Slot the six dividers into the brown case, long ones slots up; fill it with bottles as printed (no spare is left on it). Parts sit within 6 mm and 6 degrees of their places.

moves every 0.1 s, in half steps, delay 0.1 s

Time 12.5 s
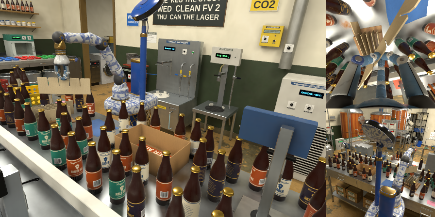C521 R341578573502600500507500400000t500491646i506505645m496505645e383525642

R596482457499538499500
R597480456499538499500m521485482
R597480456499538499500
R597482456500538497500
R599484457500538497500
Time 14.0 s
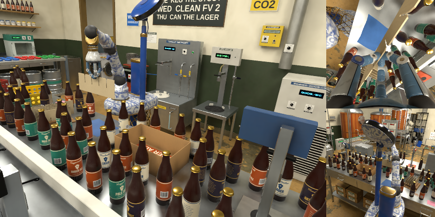C521 R399568547503600498442500418000t500492646i506505645m495505645e402530625

hold
hold
B500504500
B500510500
B500516500
B500521500
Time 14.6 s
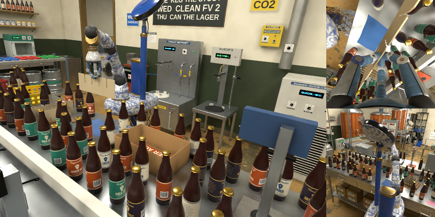C521 R401568546503600498443500418000t500492646i506505645m496505646e405530623

B500526499
B500531499
B500535500
B500539500
R500498500 B500543500
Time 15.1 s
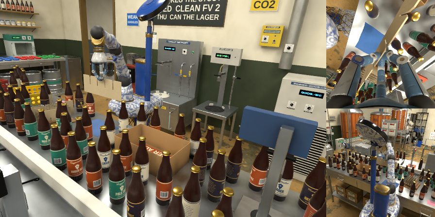C521 R411568538503600498442500418000t500492646i506505645m496505646e415530616

B500546500
B500548500
B500551499
B500553499
B500554500
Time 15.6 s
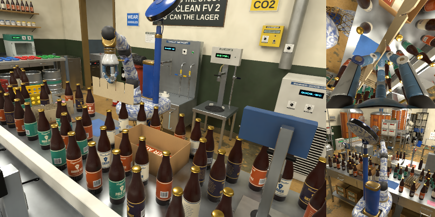C521 R431567524503600498442500418000t500492646i506505645m496505646e435530602

B500554500
B500553500
B500552500
B500551500
B500549499
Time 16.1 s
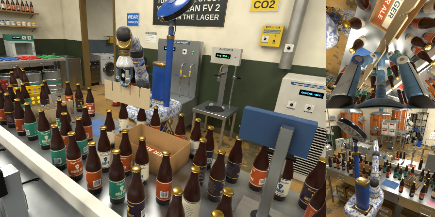C521 R453567507503600498442500418000t500492646i506505645m496505646e457530586

B500547499
B500544500
B500540500
B500536500
B500532500
